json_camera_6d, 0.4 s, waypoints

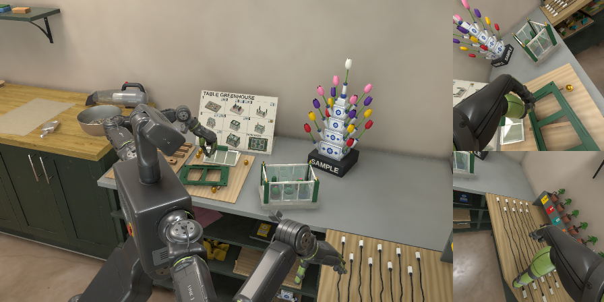R 240 325 1006, 1 85 53, 89 -24 38, 96, tips 15 -12 123, 21 106 124, 4 106 125, -13 107 122, -28 104 102. L -82 13 1713, 2 85 53, -100 -2 6, 0, tips 15 -41 124, 23 -51 125, 7 -51 125, -10 -40 62, -21 -39 57. Base. Camera 1065, -1 -85 -53
{"right": {"position": [0.240, 0.325, 1.006], "rotation": [-0.449, -0.467, 0.762, 0.894, -0.245, 0.376], "gripper": 0.096, "thumb": [0.015, -0.012, 0.123], "index": [0.021, 0.106, 0.124], "middle": [0.004, 0.106, 0.125], "ring": [-0.013, 0.107, 0.122], "little": [-0.028, 0.104, 0.102]}, "left": {"position": [-0.082, 0.013, 1.713], "rotation": [-0.066, 0.527, -0.847, -0.998, -0.022, 0.065], "gripper": 0.000, "thumb": [0.015, -0.041, 0.124], "index": [0.023, -0.051, 0.125], "middle": [0.007, -0.051, 0.125], "ring": [-0.010, -0.040, 0.062], "little": [-0.021, -0.039, 0.057]}, "base": [0.000, 0.000, 0.000]}

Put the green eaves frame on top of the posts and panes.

{"right": {"position": [0.240, 0.325, 1.006], "rotation": [-0.449, -0.467, 0.762, 0.893, -0.245, 0.376], "gripper": 0.096, "thumb": [0.015, -0.012, 0.123], "index": [0.021, 0.106, 0.124], "middle": [0.004, 0.106, 0.125], "ring": [-0.013, 0.107, 0.122], "little": [-0.028, 0.104, 0.102]}, "left": {"position": [-0.106, 0.083, 1.768], "rotation": [-0.075, 0.526, -0.847, -0.997, -0.027, 0.072], "gripper": 0.028, "thumb": [0.015, -0.026, 0.124], "index": [0.024, -0.069, 0.125], "middle": [0.007, -0.068, 0.125], "ring": [-0.010, -0.040, 0.066], "little": [-0.021, -0.039, 0.059]}, "base": [0.000, 0.000, 0.000]}
